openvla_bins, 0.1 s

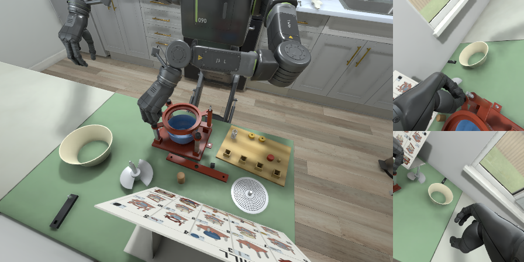R -397 -261 639, -3 65 76, -33 71 -62, 34, tips 15 22 124, 24 71 125, 7 71 125, -10 40 66, -22 39 60. L -141 -41 585, -3 65 76, 76 -48 44, 0, tips 16 -42 124, 24 -51 126, 6 -49 125, -10 -42 61, -22 -40 55. Base. Camera 562, 3 -65 -76

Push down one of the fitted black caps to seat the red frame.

128 128 128 128 128 128 90 128 128 128 128 128 128 128 128 128 128 128 128 128 128 128 129 129 130 128 128 128 0 128 128 128 128 128 128 128 128 128 128 128 128 128 128 128 128 128 128
